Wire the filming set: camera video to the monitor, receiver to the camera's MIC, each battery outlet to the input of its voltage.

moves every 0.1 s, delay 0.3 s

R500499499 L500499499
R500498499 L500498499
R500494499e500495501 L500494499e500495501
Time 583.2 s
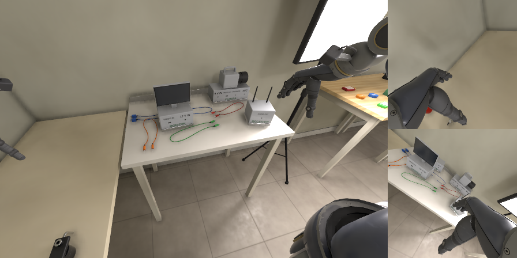C541 R581568351500600500473500596096t515488623i521606624m504606625r487607622l472604602e620568278 L370586315500600508600501491096t515512623i521394624m504394625r487393622l472396602e375556236 E484541

R500489498e500489500 L500489499e500489501
R500485498e500485500 L500485498e500485500
R500481498e500482501 L500481498e500482501
R500476499e499477502 L500476499e500479502
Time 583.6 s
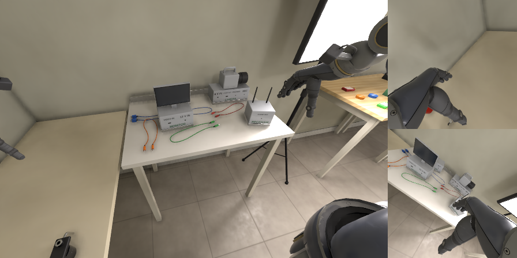C541 R581567351500600500473500596096t515488623i521606624m504606625r487607622l472604602e620569278 L370586315500600508600501491096t515512623i521394624m504394625r487393622l472396602e375557236 E484541

R500473499e499475502 L500474499e500476501
R500475499e499477502 L500476499e500477501
R500477499e500478501 L500477499e500478501
R500478499e500479500 L501478499e500479501
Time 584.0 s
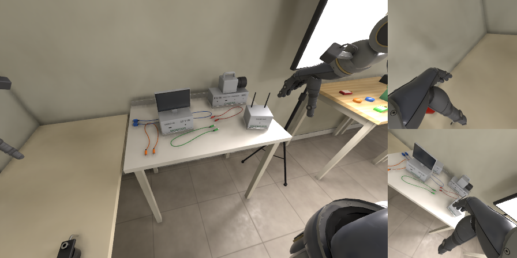C541 R581567351500600500473500596096t515488623i521606624m504606625r487607622l472604602e620569278 L370585315500600508600501491096t515512623i521394624m504394625r487393622l472396602e375557236 E484541

R500479498e500479500 L500479498e500479501
R500479498e500479500 L500479498e500479501
R500477499e500478501 L500477499e500478501
R500477499e499478501 L500477499e500478501
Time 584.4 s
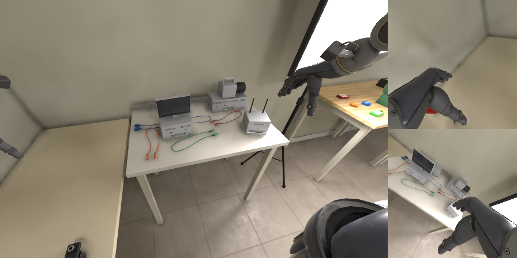C541 R581566351500600500473500596096t515488623i521606624m504606625r487607622l472604602e620568278 L370584315500600508600501491096t515512623i521394624m504394625r487393622l472396602e375556236 E484541

R500478499e500478501 L500478499e500478501
R500479499e500479501 L500479499e500479501
R500477498e500478501 L500478499e500479501
R500478498e500479501 L500478498e500479501
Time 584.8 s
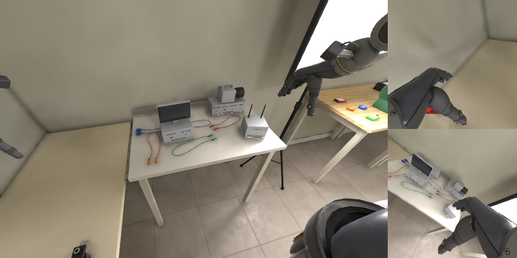C541 R581566351500600500473500596096t515488623i521606624m504606625r487607622l472604602e620568278 L370584315500600508600501491096t515512623i521394624m504394625r487393622l472396602e375556236 E484541

R500477499e500478501 L500477498e500478501
R500477499e500478501 L500477499e500478501
R500478498e500478501 L500478499e500478501
R500479498e500479500 L500479499e500478501
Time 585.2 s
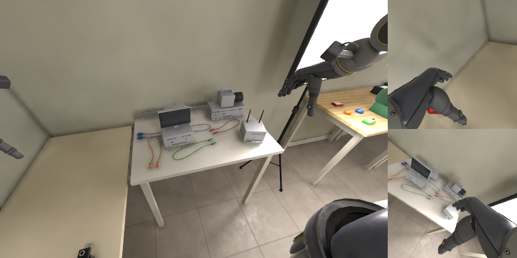C541 R581566351500600500473500596096t515488623i521606624m504606625r487607622l472604602e620568278 L370584315500600508600501491096t515512623i521394624m504394625r487393622l472396602e375557236 E484541

R500480499e500480500 L500480498e500479500
R500484499e500483499 L500484498e500482500
R500489498e500488499 L500489499e500487501
R500494498 L501494499
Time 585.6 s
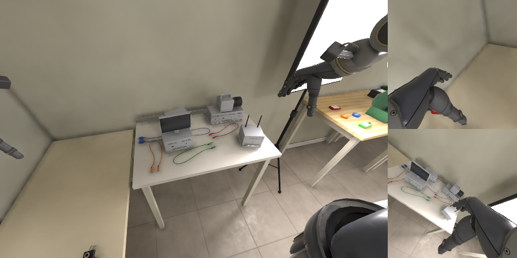C541 R581567351500600500473500596096t515488623i521606624m504606625r487607622l472604602e620569278 L370585315500600508600501491096t515512623i521394624m504394625r487393622l472396602e375557236 E484541

L501498499
hold
hold
hold
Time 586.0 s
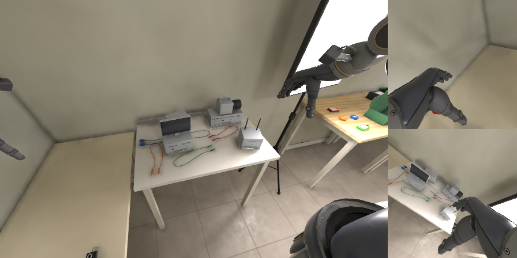C541 R581568351500600500473500596096t515488623i521606624m504606625r487607622l472604602e620568278 L370586315500600508600501491096t515512623i521394624m504394625r487393622l472396602e375556236 E484541

hold
L500500498
L501505499499503499500
L502514501498508496500
R500499499 L503524503498512494500
R500499499 L506532504498517492500e497521492
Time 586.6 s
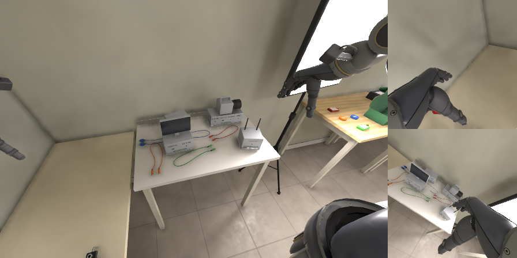C541 R581567351500600500473500596096t515488623i521606624m504606625r487607622l472604602e620568278 L370586315500600508600501491096t515512623i521394624m504394625r487393622l472396602e375556236 E484541

L510539505498521490500e497527489
L514544506500524489500e499533489
L519546507503527489500e501538487
L524545507506529489500e503540482
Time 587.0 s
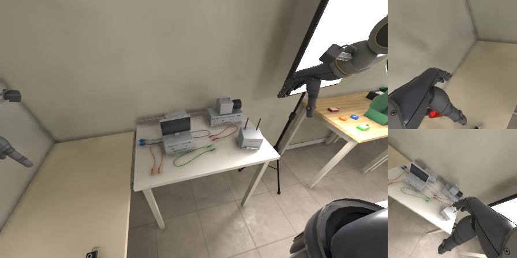C541 R581567351500600500473500596096t515488623i521606624m504606625r487607622l472604602e620568278 L371594316508600504597494477096t515512623i521394624m504394625r487393622l472396602e373563233 E484541

L528543508510530490500e507544482
L531538510515529492500e511546482
L534533511519527493500e515546482
L534525512522524495500e519545483
